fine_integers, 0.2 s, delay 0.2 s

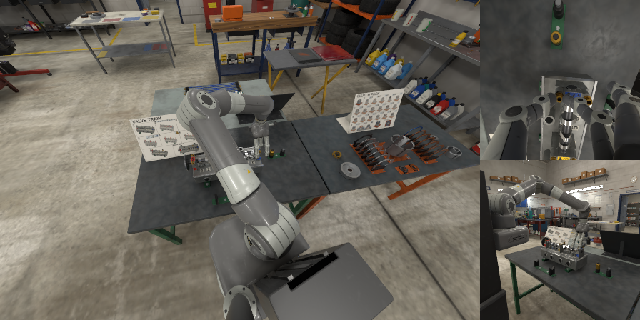R 547 -263 204, 0 0 -100, -97 23 0, 9, tips 0 -18 176, 30 95 177, 0 14 178, -30 95 176. Base. Head -26 55. Camera 5 125 960, 52 -26 -82, -44 -90 0
54707,-26277,20440,-19513,24595,-9,889,0,-1817,17582,3034,9454,17653,0,1403,17809,-3034,9482,17626,0,0,0,-4586,9573

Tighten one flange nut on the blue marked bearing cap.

54703,-26297,20400,-19201,24831,-4,1683,0,-2182,17590,3034,9441,17662,0,1756,17823,-3034,9471,17634,1,-2,4,-4567,9580
